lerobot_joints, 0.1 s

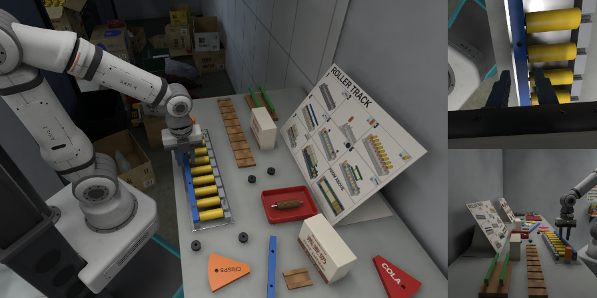R joints 35 -13 142 0 51 98, 274 -149 61, 0 0 -100, 73 -68 0, 32. Torso joints 360. Base. Camera -152 -588 683, 60 41 -69, 56 -83 -1
{"j1.pos": 34.9, "j2.pos": -12.6, "j3.pos": 141.7, "j4.pos": 0.0, "j5.pos": 50.8, "j6.pos": 98.4, "grip.pos": 29, "t1.pos": 359.8, "forward.pos": 0.0, "left.pos": 0.0, "turn_left.pos": 0.0}

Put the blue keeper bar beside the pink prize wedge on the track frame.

{"j1.pos": 39.9, "j2.pos": -14.0, "j3.pos": 138.9, "j4.pos": 0.0, "j5.pos": 55.0, "j6.pos": 94.8, "grip.pos": 29, "t1.pos": 359.8, "forward.pos": 0.1, "left.pos": -0.1, "turn_left.pos": 0.0}
